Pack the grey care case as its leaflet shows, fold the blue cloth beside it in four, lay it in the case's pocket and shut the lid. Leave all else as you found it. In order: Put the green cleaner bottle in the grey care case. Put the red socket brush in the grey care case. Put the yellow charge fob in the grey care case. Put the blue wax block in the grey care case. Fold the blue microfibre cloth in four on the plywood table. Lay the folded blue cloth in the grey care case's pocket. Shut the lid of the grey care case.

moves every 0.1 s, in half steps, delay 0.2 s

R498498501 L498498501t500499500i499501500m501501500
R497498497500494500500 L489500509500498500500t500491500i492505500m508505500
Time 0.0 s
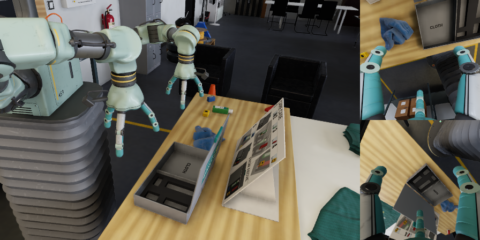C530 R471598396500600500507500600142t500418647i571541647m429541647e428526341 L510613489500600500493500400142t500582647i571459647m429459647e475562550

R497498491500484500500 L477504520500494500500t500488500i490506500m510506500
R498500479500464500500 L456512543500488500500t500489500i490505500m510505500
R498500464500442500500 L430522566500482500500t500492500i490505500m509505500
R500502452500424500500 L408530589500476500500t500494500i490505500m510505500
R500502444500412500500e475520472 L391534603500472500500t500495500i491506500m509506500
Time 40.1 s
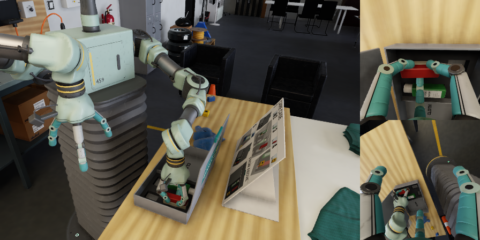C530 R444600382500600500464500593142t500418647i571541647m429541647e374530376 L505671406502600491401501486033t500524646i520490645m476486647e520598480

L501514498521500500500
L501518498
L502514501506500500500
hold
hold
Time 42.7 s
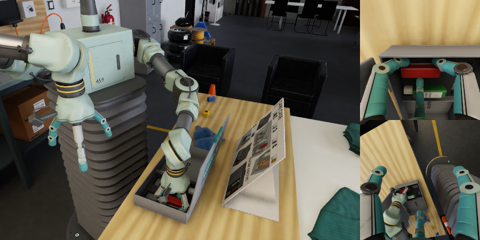C530 R444600382500600500464500593142t500418647i571541647m429541647e374530376 L505674405502600505401502486055t500538647i529483647m470482647e510597471

L513442560500490500500t500496499i500501499
L523452597498484499500t500496499
L531464633498476499500
L535472653498472499500t500499500e605494628
L536478664500472500500e595502640
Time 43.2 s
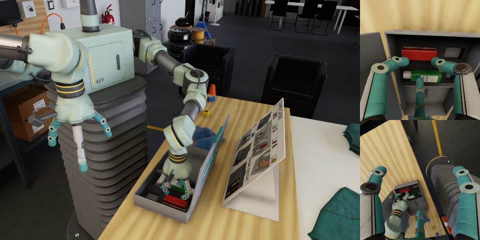C530 R444600382500600500464500593142t500418647i571541647m429541647e374530376 L507665414502600504402503480053t500535647i530483646m470482647e519592477

L536482668500472500500
L536482668500472500500
L536480668500470500500
L538482669500468500500
L541484667498466499500
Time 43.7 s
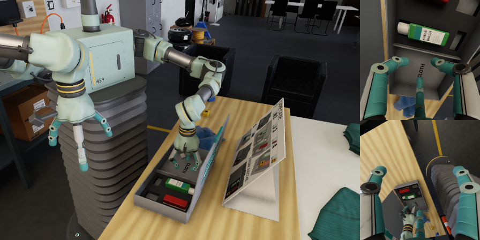C530 R444600382500600500464500593142t500418647i571541647m429541647e374530376 L515661445502600503408503462053t500534647i530483646m470482647e538591504

L550488666498460499500
L555492663498454499500
L557494662498452499500
L555498661500454500500
L550498664500458500500
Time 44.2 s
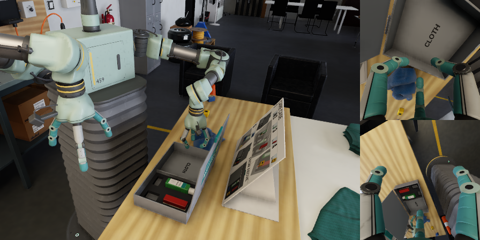C530 R444600382500600500464500593142t500418647i571541647m429541647e374530376 L524659476501600502420502440053t500534647i530483646m470482647e546589537

L541500665500464500500
L535500667498468499500
L530500668498472499500
L530500668498474499500
L530500668500474500500
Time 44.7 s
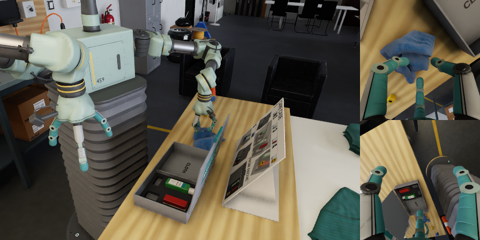C530 R444599382500600500464500593142t500418647i571541647m429541647e374530376 L534659508501600501439502421053t500534647i530483646m470482647e541586572

L530500668500474500500
L530500668500474500500
L530500668500474500500
L530500668500474500500
L529498666500474500500
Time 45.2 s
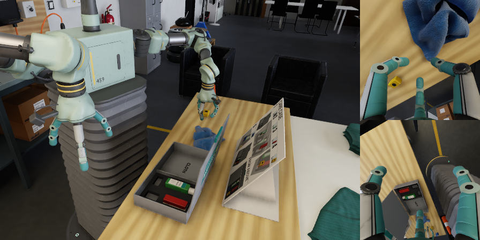C530 R444599383500600500464500593142t500418647i571541647m429541647e374530376 L540660540500600501454501411053t500534647i530483646m470482647e524579602

L527498659500474500500
L522498634500478500500
L517498601500484500500
L510498564501490498500
hold
